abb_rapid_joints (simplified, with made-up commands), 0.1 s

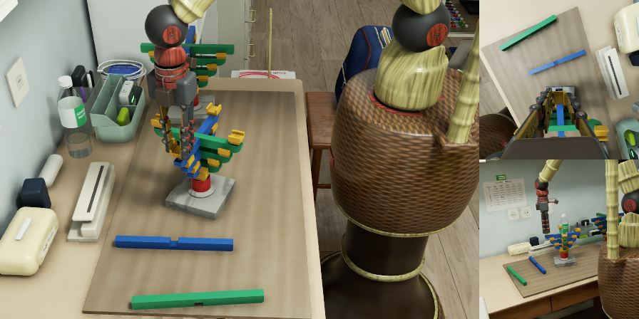R joints -18 20 23 90 1 46 -50, 594 187 251, -1 0 -100, 92 -39 -1, 29. Torso joints 263. Camera 493 1158 955, -3 -79 -61, -100 4 0
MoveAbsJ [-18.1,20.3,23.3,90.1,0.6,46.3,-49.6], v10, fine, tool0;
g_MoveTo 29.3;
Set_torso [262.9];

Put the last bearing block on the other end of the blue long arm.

MoveAbsJ [-18.1,20.2,23.4,90.3,0.4,46.0,-49.5], v10, fine, tool0;
g_MoveTo 1.3;
